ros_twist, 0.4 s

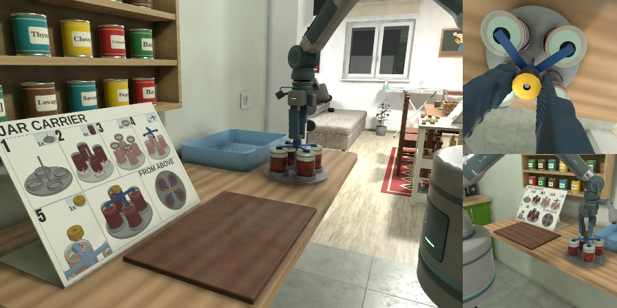R 474 -440 138, 0 0 -100, -26 -97 0, 31. Base. Camera 346 700 361, 29 -92 -25, -95 -30 0

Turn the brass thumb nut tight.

twist: {linear: {x: -0.007, y: 0.002, z: 0.000}, angular: {x: 0.00, y: 0.00, z: -0.44}}
gripper: {position: 0.045}
cmd_vel: {linear: {x: 0.000, y: 0.000}, angular: {z: 0.000}}
